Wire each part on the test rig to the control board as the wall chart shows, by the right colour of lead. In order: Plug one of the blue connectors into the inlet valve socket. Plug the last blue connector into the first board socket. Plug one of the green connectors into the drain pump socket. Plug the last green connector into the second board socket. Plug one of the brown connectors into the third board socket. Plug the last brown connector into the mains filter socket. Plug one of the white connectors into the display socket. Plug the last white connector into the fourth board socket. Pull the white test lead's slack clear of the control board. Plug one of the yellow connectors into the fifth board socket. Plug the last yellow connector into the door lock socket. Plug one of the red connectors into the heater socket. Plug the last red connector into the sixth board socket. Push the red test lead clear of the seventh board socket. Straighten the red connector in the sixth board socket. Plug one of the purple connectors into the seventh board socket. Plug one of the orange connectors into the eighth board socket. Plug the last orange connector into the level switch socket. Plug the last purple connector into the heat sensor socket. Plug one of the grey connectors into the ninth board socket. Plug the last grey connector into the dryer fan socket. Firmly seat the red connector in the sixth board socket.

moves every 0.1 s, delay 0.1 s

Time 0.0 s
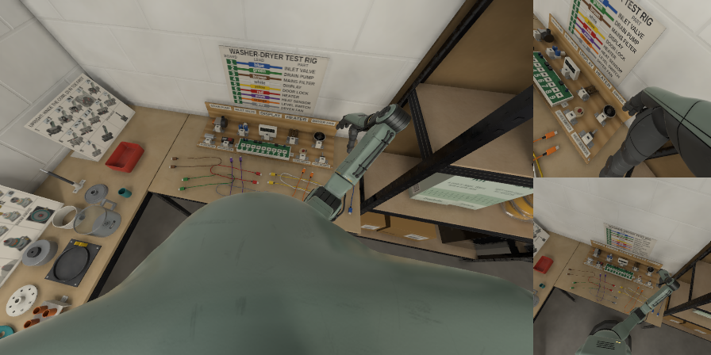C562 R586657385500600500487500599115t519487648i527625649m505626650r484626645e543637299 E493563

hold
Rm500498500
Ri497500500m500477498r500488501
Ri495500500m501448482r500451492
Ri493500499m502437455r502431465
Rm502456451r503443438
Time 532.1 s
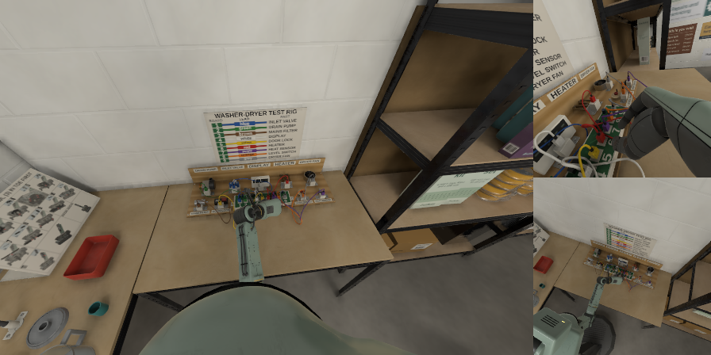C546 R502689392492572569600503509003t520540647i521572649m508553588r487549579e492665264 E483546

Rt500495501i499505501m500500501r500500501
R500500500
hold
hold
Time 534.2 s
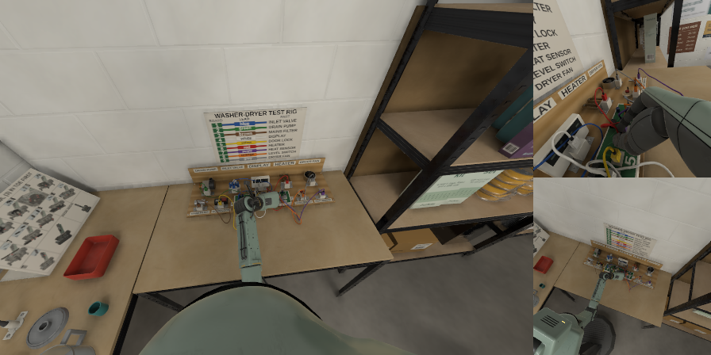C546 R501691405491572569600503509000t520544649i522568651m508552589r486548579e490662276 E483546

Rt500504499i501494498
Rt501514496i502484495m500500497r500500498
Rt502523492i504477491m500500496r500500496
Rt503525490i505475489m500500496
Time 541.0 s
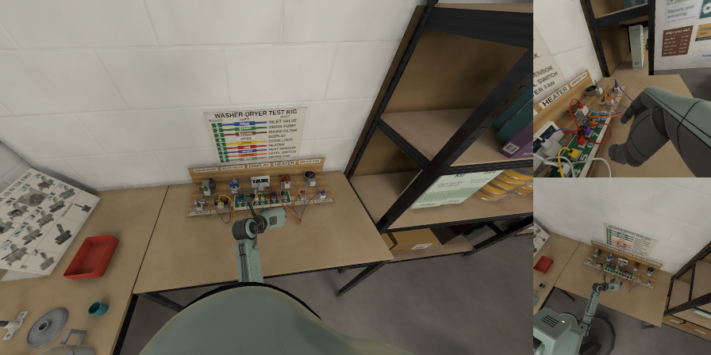C546 R505680377491572569600503509031t519522649i519591650m508553590r486548579e493667253 E483546

R494517544t500509500i500490500
R495515538t500511500
R497512530t500510500i501493500
R498509519t500503500i501494500
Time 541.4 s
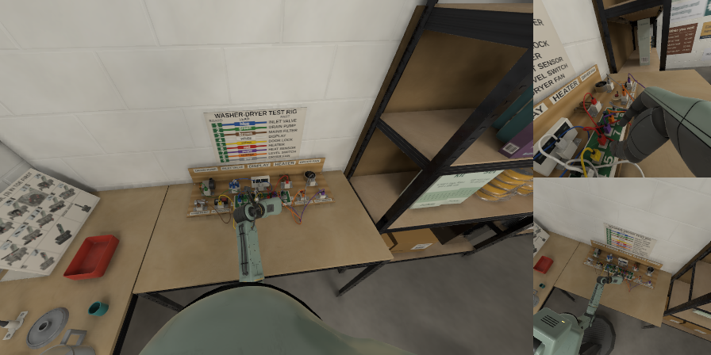C546 R502687395491572569600503509015t519533649i520581651m508552589r486548579e491664268 E483546

R498506511t500499500i500497500
R499503505t501505499i501492498m500500499r500500499
Rt500501500i500499500m500500501r500500501
Rt500501500i500498500m500500501r500500501
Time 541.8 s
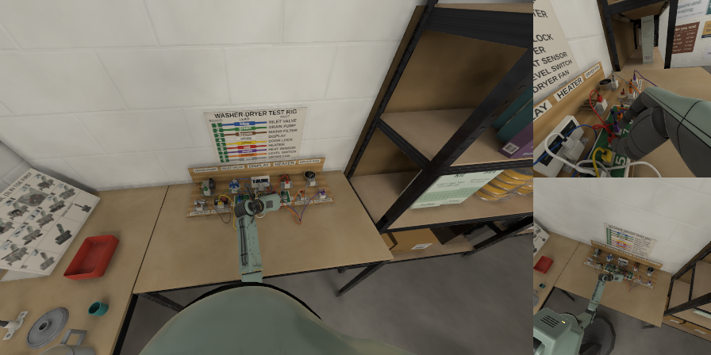C546 R502690400491572569600503509007t520537648i521573650m508552589r486548579e491663271 E483546

Ri500502500
R500500501t500501500
R499502506i500501500m500500499
R498503511i500499500
R498504512t500502500r500500499
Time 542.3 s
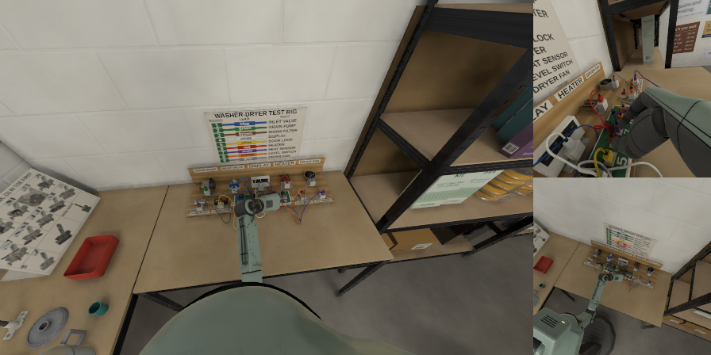C546 R501690402491572569600503509007t520538649i521575650m508552590r486548580e490663273 E483546

R499505511t501510497i501491497m500500498r500500497
R500503506t499500500i500501500m500500501r500500499
Rt500507498i501494498m500500499r500500499
Rt501513496i502488496m500500496r500501497
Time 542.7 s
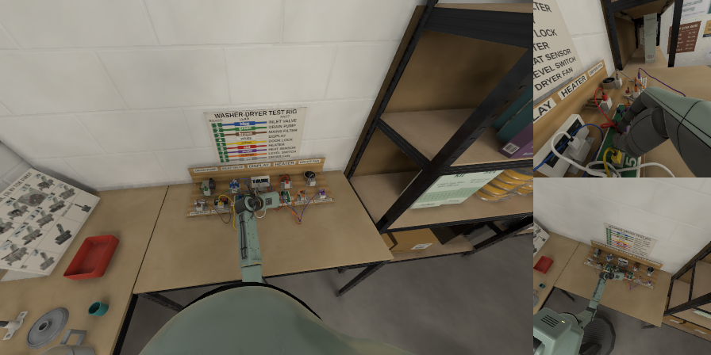C546 R501692406491572569600503509001t520542648i522571649m508552589r486548578e490662276 E483546

Rt500499501i499502501m500500501r500500501
Rt500497501m500500502
Rt501507498i501495498m499500500r500500501
Rt502519493i503482493m500500496r500500496
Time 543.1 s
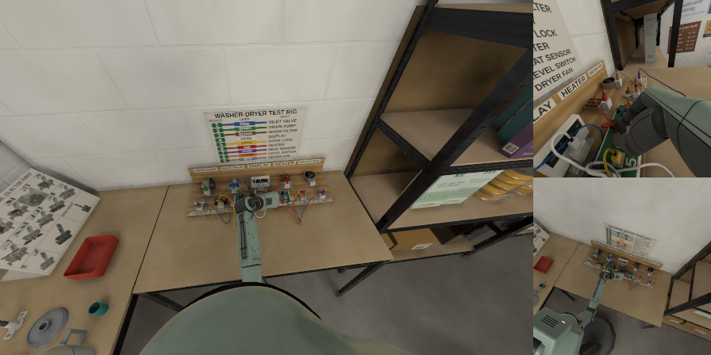C546 R501692405491572569600503509000t520544648i521571649m508552589r486548579e490662276 E483546

Rt502521492i503480492r500500496
Rt502518493i503482493m500500496r500500497
Rm500500496r500500497
Rt502519493i503482493m500500496r500500497
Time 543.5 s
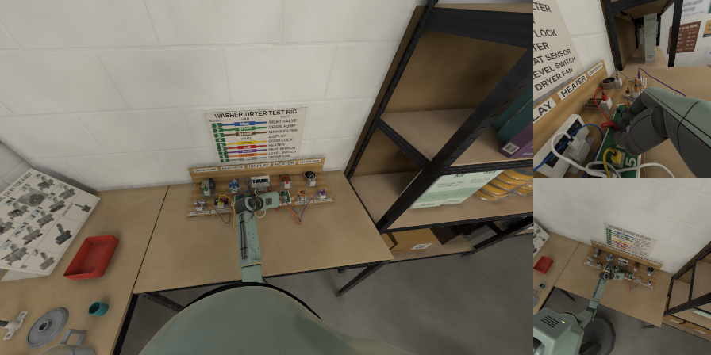C546 R501692405491572569600503509000t520547647i522567648m508553584r486549574e490662276 E483546

Rm500500496r500501497
R500501499t502520492i503481492m500500496r500501497
R500501498r500501497
Rm500501497r500501497
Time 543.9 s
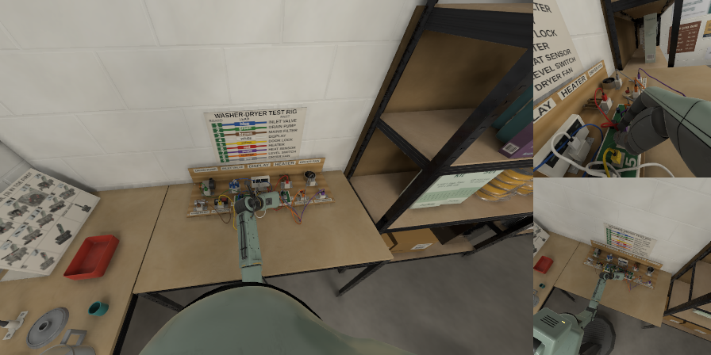C546 R501692405491572569600503509000t520547647i522567648m508553579r486550570e490662275 E483546

Rr500501498
Rm500501498r500502499
R500501500r500501499
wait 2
R500503500
R500505500
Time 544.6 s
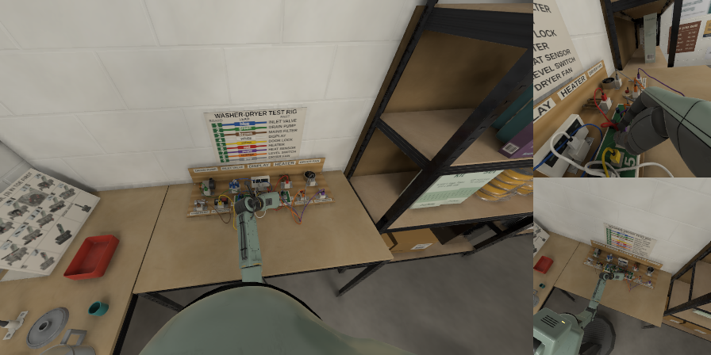C546 R501692405491572569600503509000t520547647i522567648m508554576r486551567e490662275 E483546

R500507500
R500509500
R500509500
R500510500
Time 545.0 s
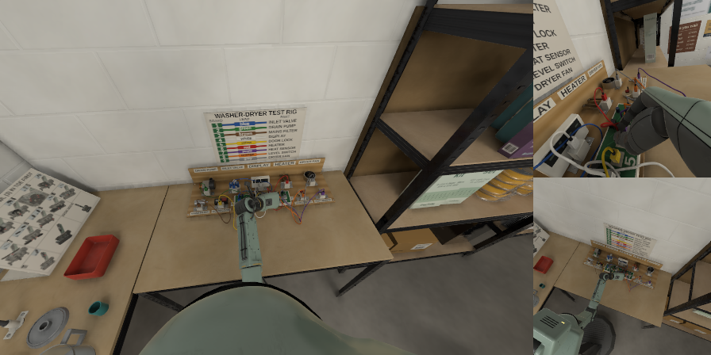C545 R501692406491571570600503509000t520547647i522567648m508554576r486551567e490662276 E483546

R500512501
R500512501
hold
hold
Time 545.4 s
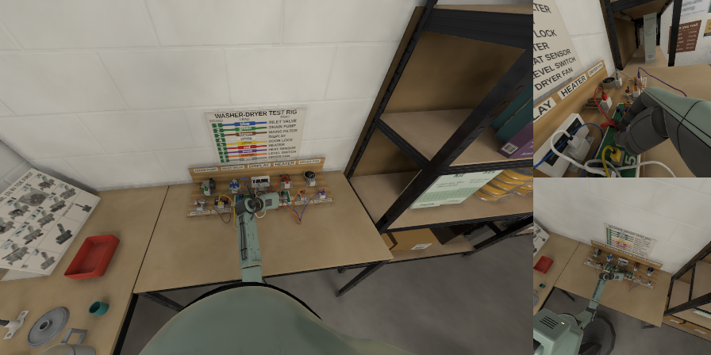C545 R501693406491571570600503509000t520547647i522567648m508554576r486551567e490662276 E483546

hold
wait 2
R501513501
R501515501
R501516500
